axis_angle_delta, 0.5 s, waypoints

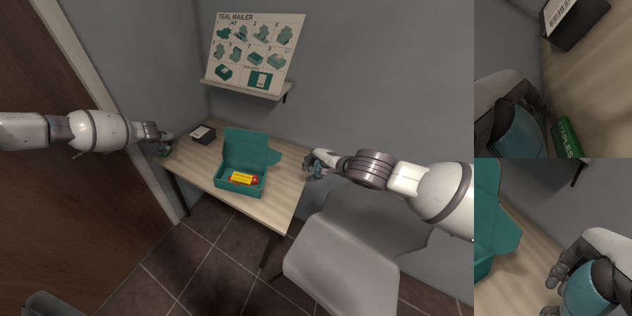R 691 -124 941, 14 18 -97, 96 23 18, 26, tips 21 35 153, 30 81 155, 6 81 154. L 758 648 813, 0 41 -91, -100 -2 -1, 61, tips 21 -3 153, 21 -113 155, 9 -55 93. Base. Head 18 44. Camera 204 25 1426, 69 22 -69, 30 -95 0

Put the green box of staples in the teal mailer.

right position: 0.0 0.0 0.0; gripper: 2.5; thumb: 0.0 0.0 0.0; index: 0.0 0.0 0.0; middle: 0.0 0.1 0.0
left position: 0.0 0.0 -1.6; gripper: 6.0; thumb: 0.0 0.0 0.0; index: 0.0 0.0 0.0; middle: 0.0 0.0 0.0
base: 0.0 0.0 0.0
